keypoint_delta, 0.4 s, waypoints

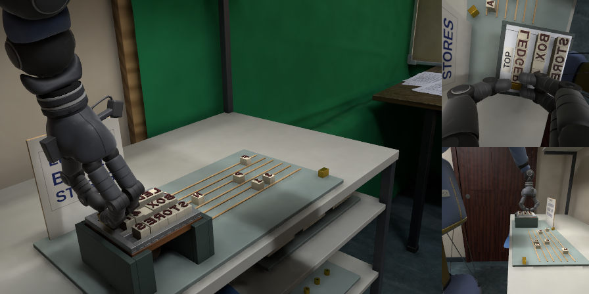R -189 319 563, 13 98 15, 78 0 -63, 12, tips 0 -18 159, 15 14 159, -15 18 161. Base. Camera 421, -2 37 93, 100 5 0

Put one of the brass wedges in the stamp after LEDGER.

R502493501496500504505500496t500497500i500503500m500503500 B500500500
